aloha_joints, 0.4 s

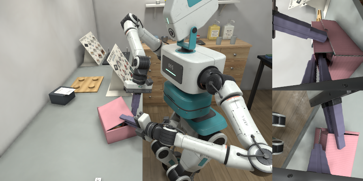R joints 134 2 -115 108 -65 56 3, 380 55 95, 23 8 -97, 97 -1 23, 0. L joints 20 65 -39 126 -61 17 -135, 441 78 98, 45 -88 -15, -27 3 -96, 7. Torso joints 287. Base. Camera 598 757 625, -28 -83 -48, -94 34 -4
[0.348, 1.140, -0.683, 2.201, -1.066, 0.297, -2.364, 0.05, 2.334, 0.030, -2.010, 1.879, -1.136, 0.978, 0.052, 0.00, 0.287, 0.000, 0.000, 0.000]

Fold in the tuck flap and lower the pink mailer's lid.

[0.336, 1.133, -0.672, 2.195, -1.053, 0.314, -2.382, 0.03, 2.347, 0.239, -1.941, 1.838, -1.020, 1.150, -0.174, 0.00, 0.287, 0.000, 0.000, 0.000]
